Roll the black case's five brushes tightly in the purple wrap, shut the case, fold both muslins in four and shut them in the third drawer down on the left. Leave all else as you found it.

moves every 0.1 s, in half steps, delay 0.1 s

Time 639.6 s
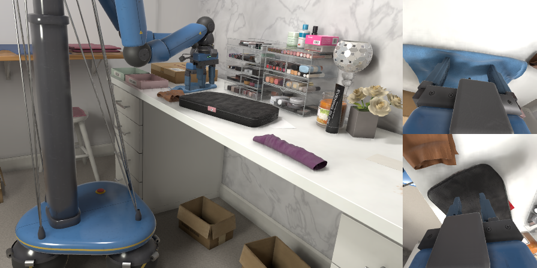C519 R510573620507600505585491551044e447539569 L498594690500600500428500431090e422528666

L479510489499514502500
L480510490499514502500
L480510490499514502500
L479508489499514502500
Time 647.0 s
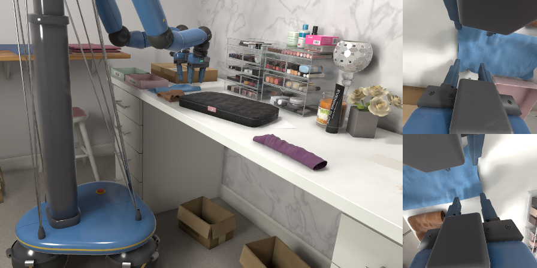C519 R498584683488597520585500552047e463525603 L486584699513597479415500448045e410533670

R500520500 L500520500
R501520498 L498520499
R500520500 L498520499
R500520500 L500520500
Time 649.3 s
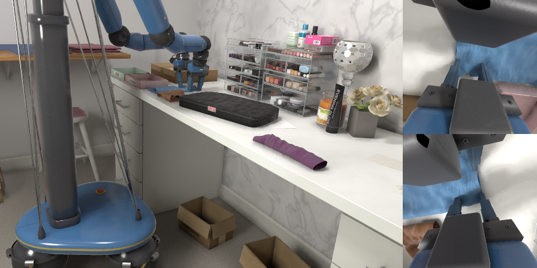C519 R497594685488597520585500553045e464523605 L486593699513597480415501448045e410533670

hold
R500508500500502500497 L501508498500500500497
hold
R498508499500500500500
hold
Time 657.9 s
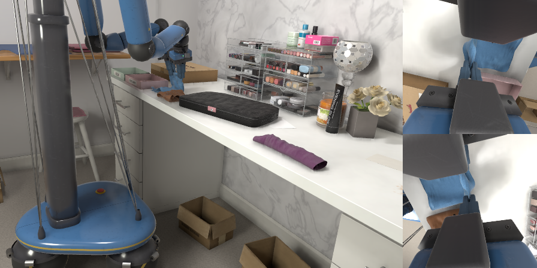C519 R481577674504595530584481551004e448536584 L470577690528595489416519449008e387539656

R486508491503500495500 L485508490502500497500
R485508490 L485508490503500495500
R484508492502500497500 L485508490
R485506490503500495500 L485508490502500497500
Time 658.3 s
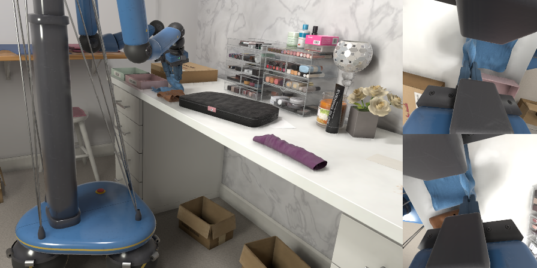C519 R477579672506595532583477550004e445537580 L467579688531594491417523449008e382539653

R486508489 L485508490502500497500
R486510491502500497500 L486510491503500495500
R487514494503500495500 L486514491
R488516493 L488516493502500497500
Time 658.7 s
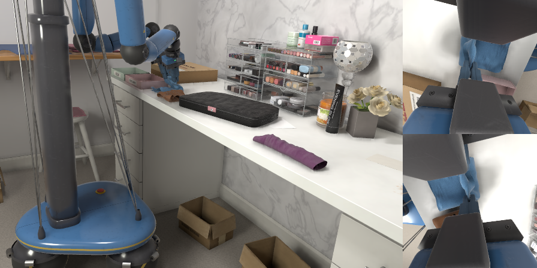C519 R474581670510594534583474550004e443538576 L464581686534594492418526450008e377539650

R486516491502498497500 L488516493503500495500
R486516491503498495500 L486514491
R488514493 L486514492502500497500
R490514494502502497500 L490516494502500497500
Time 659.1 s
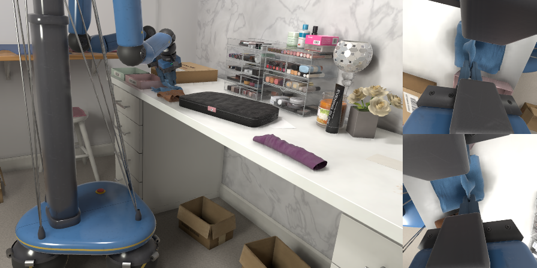C519 R471585668512593536581470550004e441539572 L461585684537593494418529450008e372539647

R492516495 L493516496502500497500
R493516496502500497500 L495514497
R495516497 L493516496501500498500
R495514497501500498500 L493516496502500497500
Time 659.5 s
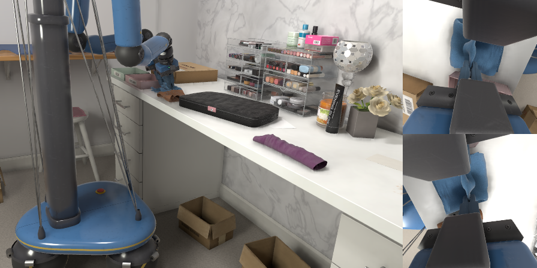C519 R470588667515592537581468549004e440539569 L459588683539592495419531450008e368538645

R493514496501500498500 L493514496
L495508497
hold
hold
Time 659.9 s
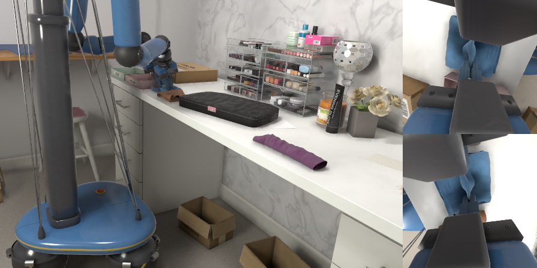C519 R469590667515591537581466549004e439539568 L458591682540592496420533451008e366538644

R498500499499500502520 L497498501499500502517
R495498497497498505500 L496496500497500505500
R495496497496498507500 L495496497496502507500
R495496497496500507500 L495496497496502507500
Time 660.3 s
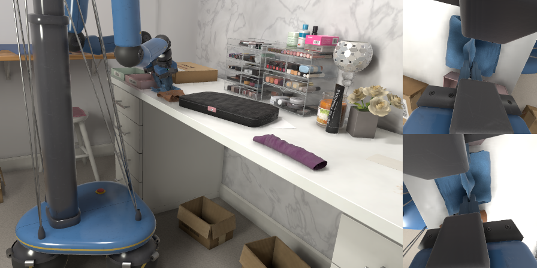C519 R468590666513592536581469550004e440539568 L457590682538592494419530450008e366538644

R495498497495500508500 L494496499496500507500
R496498500496500507532 L494496499496500507526
R494498499496500507500 L495498497496500507500
R493500496495500508500 L495500497496500507500
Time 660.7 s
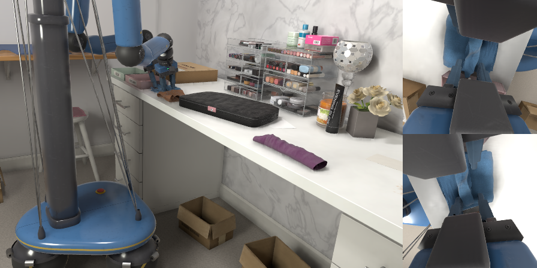C519 R467590666508594533582475551045e440539570 L456589682533594491417524450046e368538645

R494500494495500508500 L493502496495500508500
R493500496497500508500 L493502496495500508500
R493500496496500507500 L493500496495500508500
R493500496495500508500 L493500496495500508500
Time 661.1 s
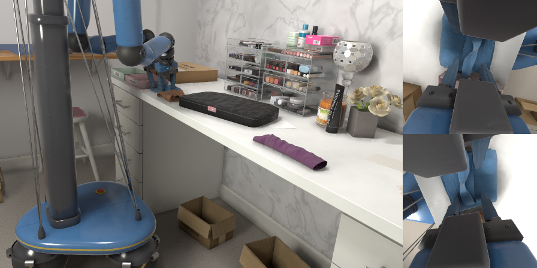C519 R465590665502595530584482552050e441539571 L455590681527595488416517449051e370539646

R493500496495500508500 L493500496496500507500
R493502496495500508500 L492502495496500507500
R490500494495500508500 L490500494494500510500
R486500491494500510500 L488498493494500513500
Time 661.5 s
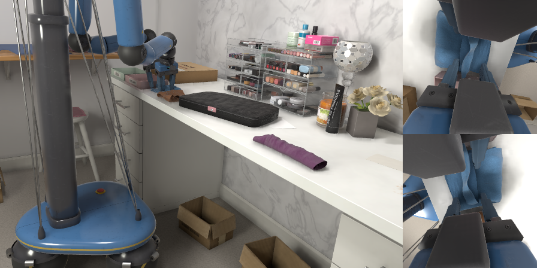C519 R464590664496597526585490552050e442539573 L453590680521596484415510448051e372539647

R486500491493500512500 L486498491494500513500
R488498493494500510500 L488498493494500510500
R492490497496500507500 L493492496
R498482499 L498484499499500502500
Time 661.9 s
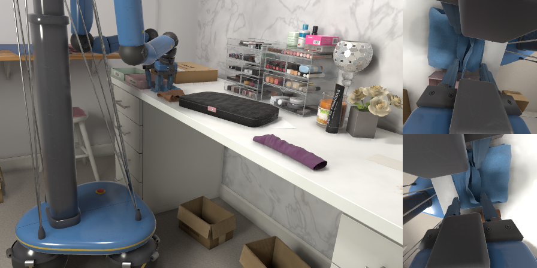C519 R461590662488597521585499552050e442538574 L450590678513597480415501448051e374539649

R500480500 L500480500
R500480500 L500480500
R502480501 L502480501
R502480501 L502478501
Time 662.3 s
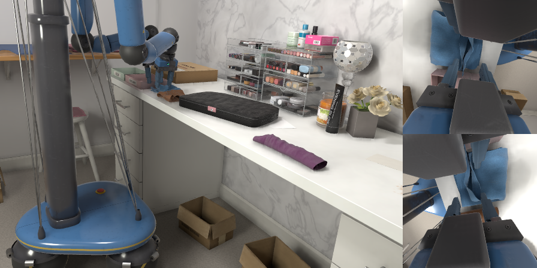C519 R461585662488597521585500552050e443538575 L450585678513597480415501448051e375539649

R500480500 L502480501
R502480501500500500470 L503482502500500500470
R511486505 L508486505
R521492508 L516492512
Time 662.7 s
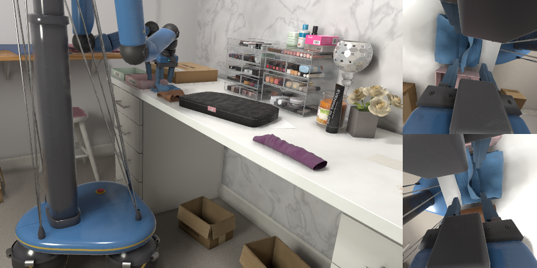C519 R462581662488597521585500552050e443538576 L451581679513597480415501448051e376539650

R522496509 L518496516
R522498509 L520496517
R522496509 L518496516
R522494509 L518494516
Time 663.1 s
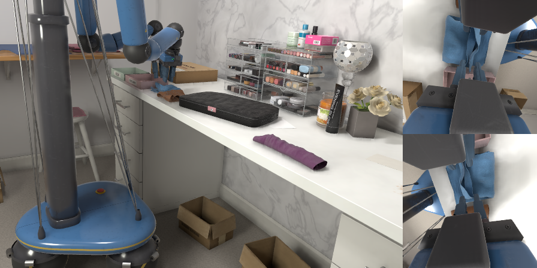C519 R467580665488597521585500552020e445537579 L455580682513597479415500448021e380539652

R524496508 L518496516
R522496507 L518496516
R513496506 L511496509
hold
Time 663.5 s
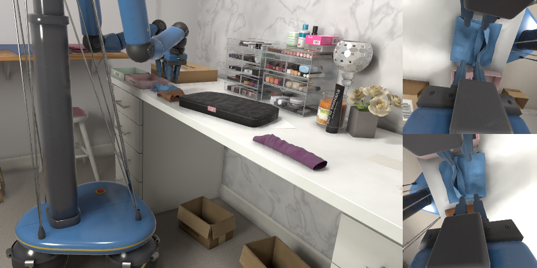C519 R472579666488597521585500552020e447536582 L459579686513597480415500448021e385539655

R500500500
hold
R500500500500500500497 L501500498500500500497
R502504504 L507504500499500502500
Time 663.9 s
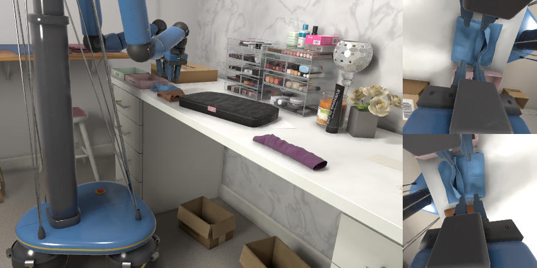C519 R472579666488597521585500552020e447536583 L459579686513597480415501448021e386539656

R506508506499500502500 L511508502
R509508508499500502497 L512510503499500502500
R508508510499500502500 L513510501499500502500
R506508509501500503497 L513508501499500502497
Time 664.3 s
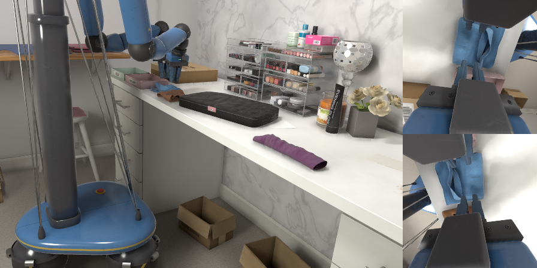C519 R473581668487597520585501552014e448536584 L461581686512597479415499448018e387539657

R507508507 L513510501499500502500
R507508507499502502497 L513510501499500502497
R506510506 L511510502499500502500
R504514505499500502497 L506514501499500502497
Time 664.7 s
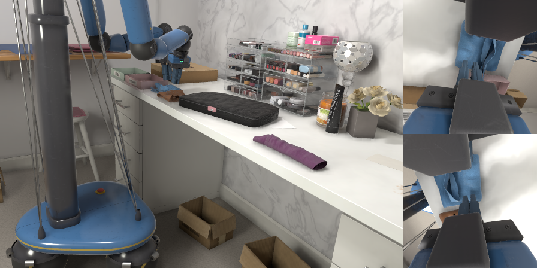C519 R475583670485597520586503552006e449535586 L464583686510597478415497448012e390539658

R502518501 L503520499
R500520500 L500522500500500500497
R498522499 L498520499
R498520499 L500518500
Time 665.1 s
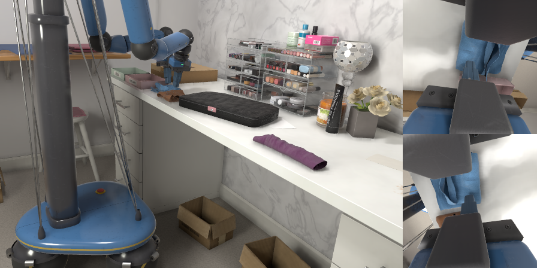C519 R475587670484597519585503552000e450535587 L465588686509597477415496448000e391539659

R500516500 L500516500
R500514500 L500514500
R500514500 L498514499
L500508500
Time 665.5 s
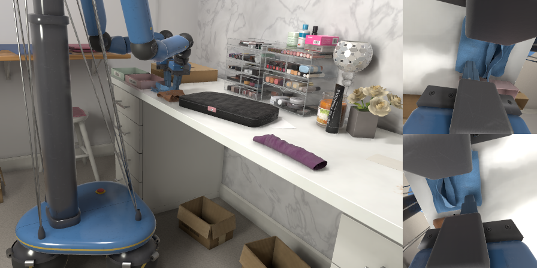C519 R475591670484597519585503552000e450535587 L465591686509597477415496448000e391539659

R500502500 L500502500
hold
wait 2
R500500500 L500502500
R500502500 L501504498
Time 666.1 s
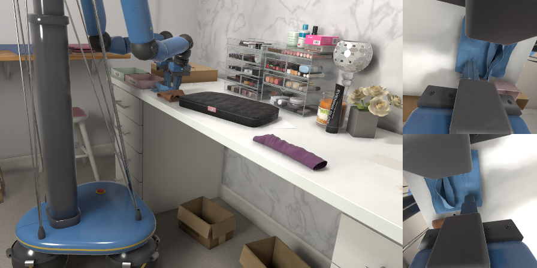C519 R475592670485597519585503552000e450535587 L465592686510597477415496448000e391539659

L501504498
R499502502 L501504498
hold
R500502500 L498504499
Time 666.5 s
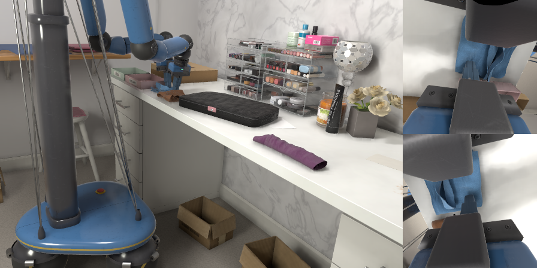C519 R475593670485597519585503552000e450535587 L465593686510597478415497448000e391539659

R500502500
hold
hold
R500500500500500500509 L498504499500500500509
R497500498 L497504498
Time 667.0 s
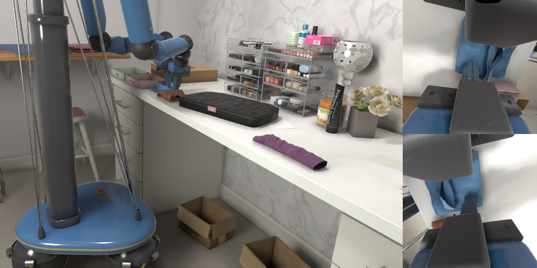C519 R475593670485597519585503552000e450535587 L465593686510597478415497448000e391539659

R493500496500500500514 L493504496499500502514
R493500496 L492504495
R493500496500500500521 L492504495500500500520
R493500496 L493504496
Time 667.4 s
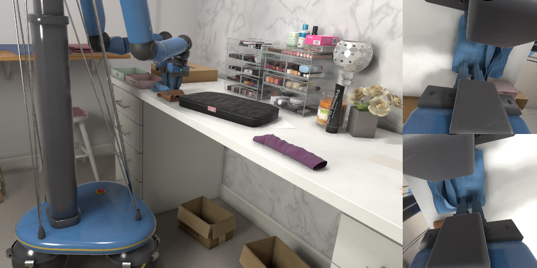C519 R474593669485597519585503552020e449535586 L464593685509597478415496448020e390539658

R494500499500500500508 L493504496498500499508
R494502499 L492504495
R493502496500500500507 L492504495499500502507
R492502495 L490504494
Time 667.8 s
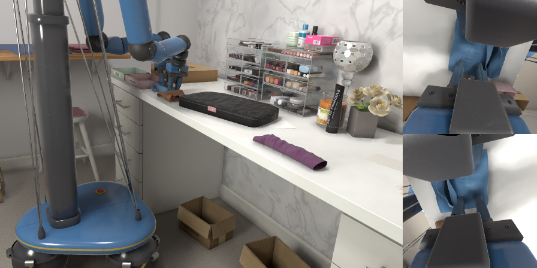C519 R472593669485597519585503552035e448536585 L463593685510597477415497448035e388539657

R493504496500500500507 L492504495499500502507
R492504497 L492504495
R492504497499500502507 L493506496499500502508
R493504496 L492504495
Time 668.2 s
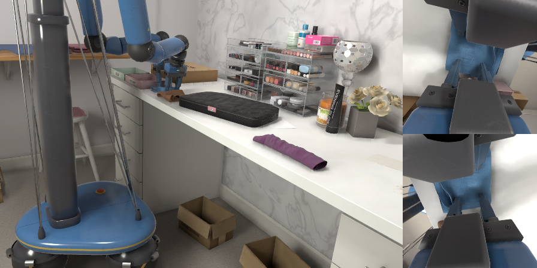C519 R470593668485597520585503552049e447536583 L461592684510597478415497448049e387539656

R493504496499500502508 L492504495500500500507
R492504495 L492506495
R492506495500500500507 L492504495499500502507
R492504495 L492504495
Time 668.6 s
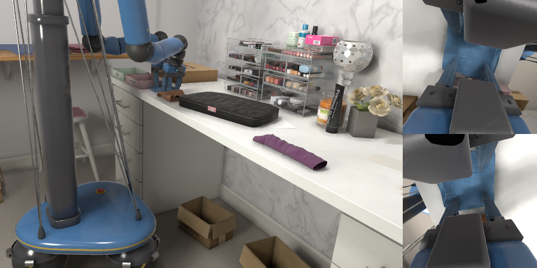C519 R469593667485597520585503552064e447536582 L460592683511597478415498448064e385539655

R493504496499500502507 L493506496499500502508
R493504496 L492504495
R493504496499500502508 L492504495499500502507
R492504495 L492506495
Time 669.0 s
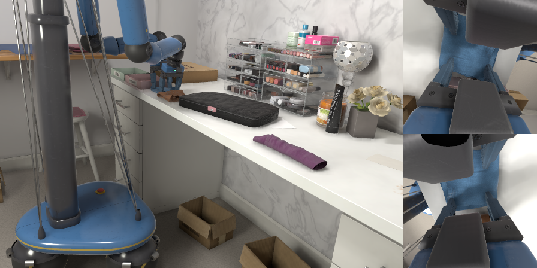C519 R467593666485597520586502552078e446537581 L458592682511597478415498448079e383539654

R493506496499500502507 L492506495499500502507
R492504495 L490504494
R492504495499500502507 L492506495498500503507
R493504496 L492506495
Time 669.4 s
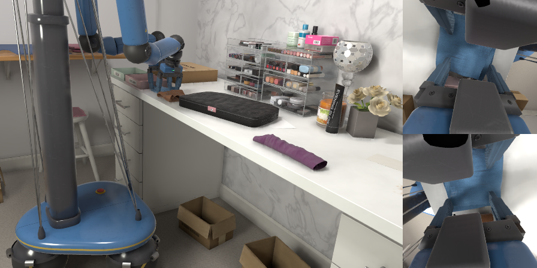C519 R466593665485597520586502552092e445537579 L457592681511597478415498448093e382539653

R495504497 L492506495
R495504497
L495504497
hold
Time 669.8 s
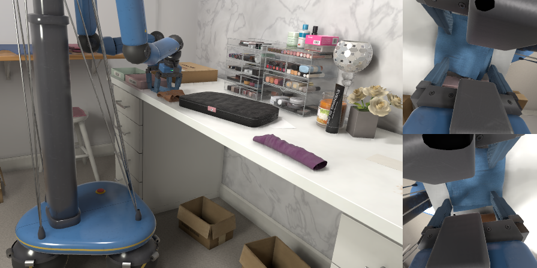C519 R465593665486597520586502552093e444537578 L456592680511597479415498448094e381539652

L497506498
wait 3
R503490495497500501497 L494490501497500501497
R504474490498498499496 L492476505497500501496
R505462492500498500490 L495466508500500500500
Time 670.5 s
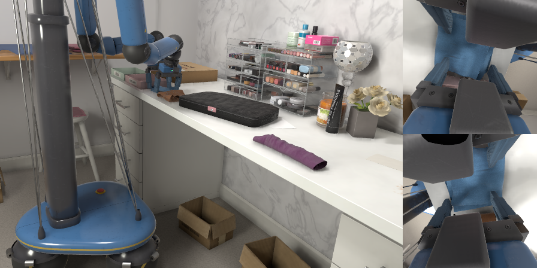C519 R465592664486597519586502552093e444538578 L455592680511597478415498448094e380539652

R507462488499500497500 L493464507503500499470
R516472470499504494500 L484472511504494498500
R524480451497506493477 L475480517506490499500
R526482443495506492500 L469484519507488500500
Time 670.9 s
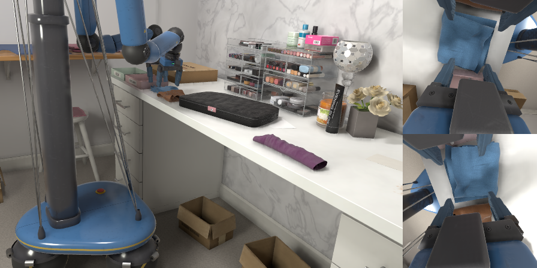C519 R467585660488597519586501551083e444538576 L453585682512597480416499446062e379539652

R526484443495506492500 L469484519510488499500
R526484443495506492500 L471484520510488499500
R527484442496506491500 L471484520510488499500
R527484442496506491500 L471484520507488500500
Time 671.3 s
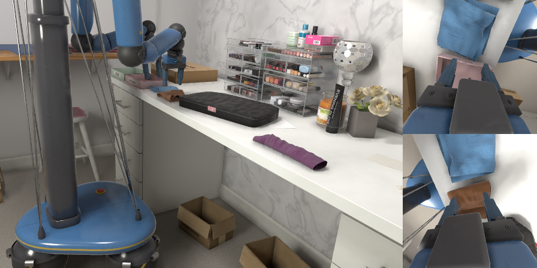C519 R473581647494598517588497547060e441539568 L446581687515598487421504439060e374539648

R526484443495506492500 L472484518507488500500
R528484444495506492500 L471484520510488499500
R528484444496506491500 L469484519510488499500
R527484442495506492500 L471484520507488500500
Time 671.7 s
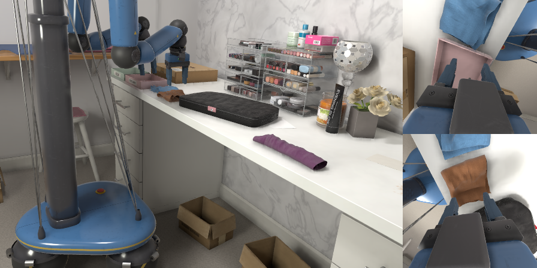C519 R479577635501599514590493543060e438539561 L440577691516599495427509432060e371539644

R527484442495506492500 L471484520507488500500
R526484443496506491500 L471482520510490499500
R526484443495506492500 L469484519510488499500
R526482443495506492500 L469484519508488498500
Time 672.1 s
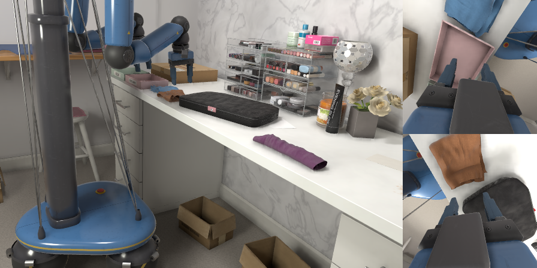C519 R485573622508599512591488539060e433539555 L433573695517598503433514427060e368538640

R524484447495506492500 L472484518507490500500
R516490467497504493500 L484490511504494500500
hold
hold
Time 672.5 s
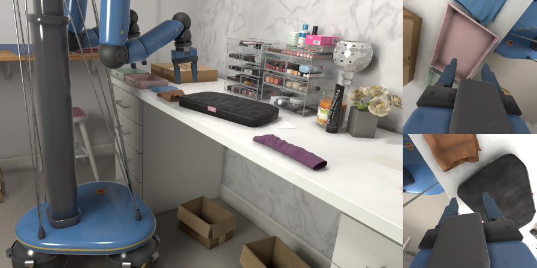C519 R490570611513599509592484536060e429539552 L428570699517598509439518423060e366537637

R502500501
E502500
E516502
E543505
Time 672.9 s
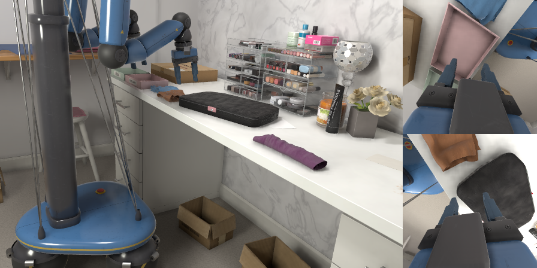C519 R490570611514599508592484536060e429539552 L428570699517598509439518423060e366537637

E577509
E607512
E630515
E640516
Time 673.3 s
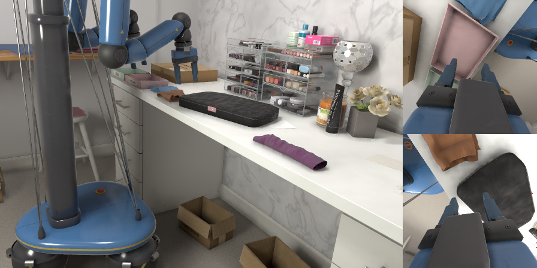C519 R490570611514599508592484536060e429539552 L428570699517598509439518423060e366537637

E637515
E621513
E594511
E559507
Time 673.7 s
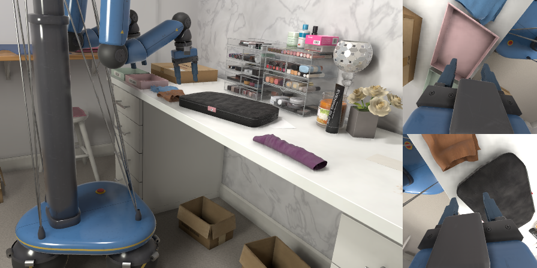C519 R490570611514599508592484536060e429539552 L428570699517598509439518423060e366537637

hold
hold
hold
hold
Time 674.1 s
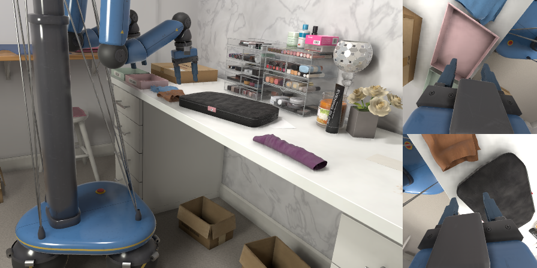C519 R490570611514599508592484536060e429539552 L428570699517598509439518423060e366537637

hold
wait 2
E488499
E463496
E430492
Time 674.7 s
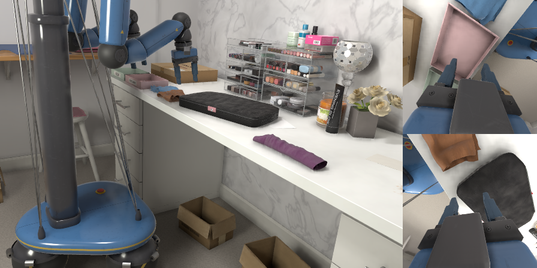C519 R490570611514599508592484536060e429539552 L428570699517598509439518423060e366537637

E398488
E374486
E361484
E361484
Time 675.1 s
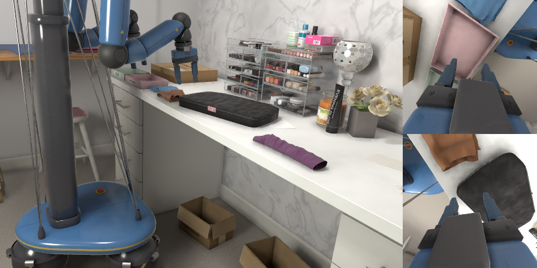C519 R490570611514599508592484536060e429539552 L428570699517598509439518423060e366537637

E374486
E399489
E434493
hold
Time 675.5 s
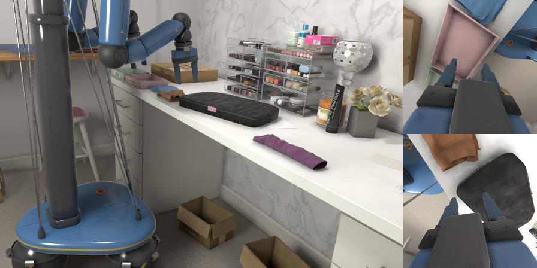C519 R490570611514599508592484536060e429539552 L428570699517598509439518423060e366537637

hold
hold
hold
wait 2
R499500502499500502490 L503500499500496500490
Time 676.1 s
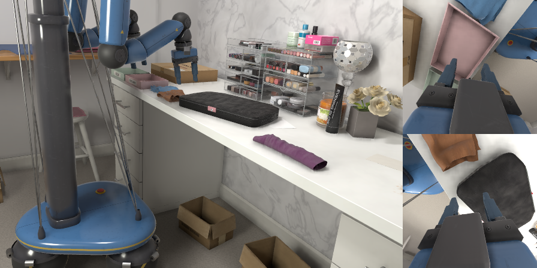C519 R490570611514599508592484536060e429539552 L428570699517598509439518423060e366537637

R496506514499498502500 L515506491499484502500
R491510525498496503500 L528512482496472502500
R491512530495494504500 L534514479493468503500
R491512530496494502500 L536512480492468502500
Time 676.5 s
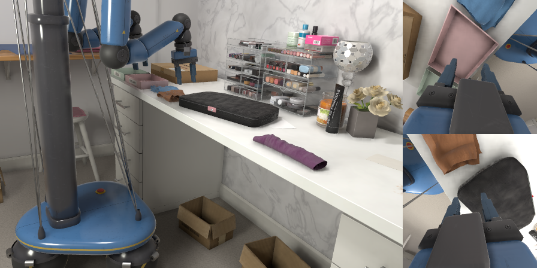C519 R489571614512599508592486537050e431539554 L431572697515598510448516416060e366537639

R491512530498494503500 L534514479493466503500
R491512530497494505500 L535512477494466501500
R491510530498494503500 L535512477494468501500
R489510529498494503500 L534514479493468503500
